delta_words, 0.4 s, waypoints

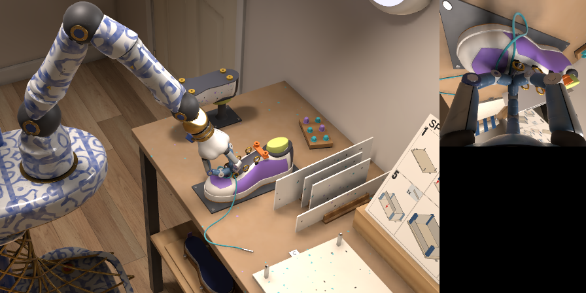R 57 1233 1360, 51 86 2, 81 -49 32, 0, tips 0 -11 133, 9 5 132, -3 2 133. Base. Camera 1313, 1 65 76, 100 -2 0

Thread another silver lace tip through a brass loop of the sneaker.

R away 2 tipaway 1 ccw 1 tipleft 1 open 1t500504497i495498497m505497496 B500500500
